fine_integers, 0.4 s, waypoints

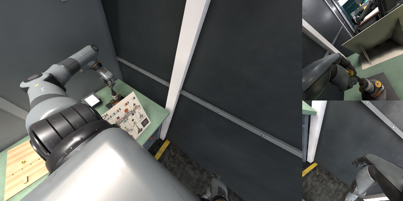R 287 -199 833, 0 1 -100, 100 0 0, 96, tips 17 -13 122, 29 106 123, 6 107 125, -18 107 121. L 331 627 1031, 1 -6 -100, -27 96 -6, 1, tips 17 -37 122, 25 -60 125, 6 -50 123, -14 -43 56. Base. Head 40 52. Camera 108 49 1544, 48 40 -78, 64 -77 0
28718,-19947,83326,-22198,-22158,-127,9600,1684,-1277,12191,2907,10603,12347,560,10706,12459,-1798,10686,12106,33088,62678,103074,4328,-31092,897,117,1675,-3720,12231,2466,-5992,12474,560,-4980,12333,-1359,-4313,5616,0,0,0,6984,9002

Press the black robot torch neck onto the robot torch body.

28713,-19952,83327,-22205,-22166,-154,9600,1682,-1267,12195,2905,10594,12351,560,10697,12462,-1797,10676,12109,33153,62646,102599,4337,-31094,890,0,1978,-5768,11405,2269,-3735,11403,560,-5192,12474,-1348,-4317,5608,-2,0,3,6975,8999
